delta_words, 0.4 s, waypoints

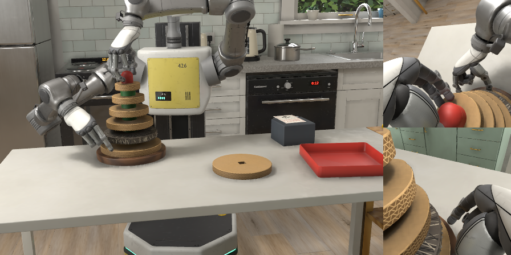R -283 399 1343, 51 82 25, 42 2 -91, 51, tips 11 4 134, 16 97 135, 7 47 81, -10 43 72. L -213 188 1404, 15 97 18, 53 -23 82, 46, tips 14 -20 134, 26 -81 135, 7 -81 135, -11 -44 71. Base. Camera 1240, -1 25 97, 100 2 0

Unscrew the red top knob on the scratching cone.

R down 3 tipaway 0 close 1t500501500i500500500m500500500r500500500 L down 1 away 1 tipaway 1 cw 55 tipleft 1 open 1t500500500i500500500m500501500r500500501 B500500500
